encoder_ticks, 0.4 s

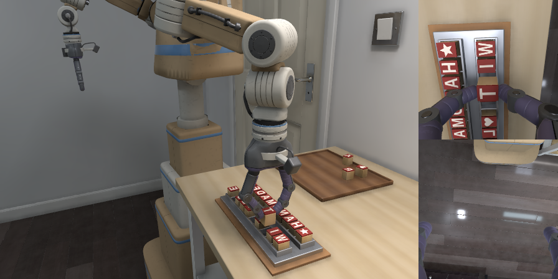R joints 121 9 -121 99 -60 26 89, 388 -129 252, 0 0 -100, 0 100 0, 126, tips 0 -74 146, 0 74 147. L joints 81 46 115 77 71 -3 -39, 117 678 77, 0 0 -100, 100 -8 0, 19, tips 0 17 145, 0 -18 146. Torso joints 577. Base. Camera 411 1083 395, -38 -86 -33, -91 42 -5
3430,2147,667,3173,1370,2348,3058,126,0,-74,146,0,74,147,2975,2574,3352,2929,2856,2019,1605,19,0,17,145,0,-18,146,577,0,0,2048

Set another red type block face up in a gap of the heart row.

3430,2146,667,3172,1370,2348,3058,126,0,-74,146,0,74,147,2963,2579,3370,2915,2846,2021,1615,4,0,7,141,0,-2,140,577,0,0,2048
